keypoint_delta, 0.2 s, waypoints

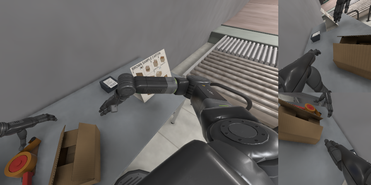R -112 503 322, 20 98 -5, -94 21 26, 30, tips 56 104 74, 27 144 97, 4 153 102, -18 145 97, -39 123 85. L -490 547 230, 15 99 -6, -45 1 -89, 96, tips 14 36 107, 21 -130 107, 4 -134 108, -13 -132 104, -30 -122 87. Base. Head -32 46. Camera 701, 0 72 69, 100 0 0

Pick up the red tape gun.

R500500500496501501504499499t500500501i500500500m500500500r500500500 L500500500t501500500i500500500m500503500r501501500l499497496 B500500500 E501500
